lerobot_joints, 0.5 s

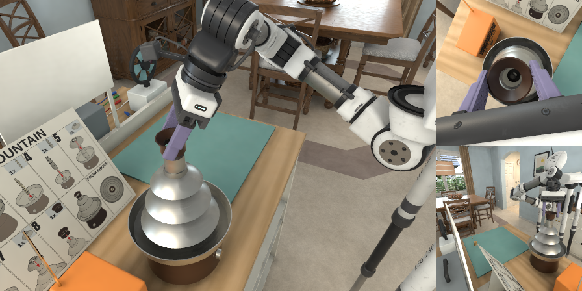R joints 16 109 -61 106 -86 95 53, 623 335 344, 35 31 -88, 66 -75 0, 57. Torso joints 642. Base. Camera 351 648 654, 38 -69 -62, -87 -49 0
{"j1.pos": 16.2, "j2.pos": 109.2, "j3.pos": -60.6, "j4.pos": 105.7, "j5.pos": -85.5, "j6.pos": 95.1, "j7.pos": 53.4, "grip.pos": 52, "t1.pos": 642.3, "forward.pos": 0.0, "left.pos": 0.0, "turn_left.pos": 0.0}

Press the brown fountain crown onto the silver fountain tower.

{"j1.pos": 16.5, "j2.pos": 108.7, "j3.pos": -61.0, "j4.pos": 106.5, "j5.pos": -85.9, "j6.pos": 94.6, "j7.pos": 53.9, "grip.pos": 39, "t1.pos": 642.3, "forward.pos": -0.1, "left.pos": 0.0, "turn_left.pos": 0.0}
